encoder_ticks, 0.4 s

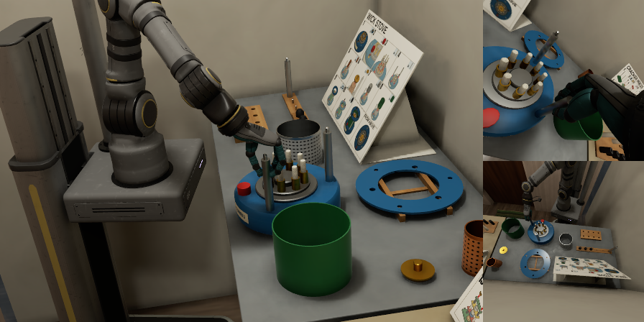R joints -76 7 -120 125 51 42 -79, 388 -186 148, 0 0 -100, 100 3 0, 10, tips 12 26 104, 20 48 105, 5 49 105. Torso joints 486. Base. Camera 541 -1245 734, -17 87 -46, 99 13 -10
1189,2123,683,3470,2624,2524,1149,10,12,26,104,20,48,105,5,49,105,486,0,0,2048

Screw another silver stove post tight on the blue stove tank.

1285,2598,809,3527,2684,2501,1883,0,15,46,97,18,39,102,4,40,100,486,0,0,2048
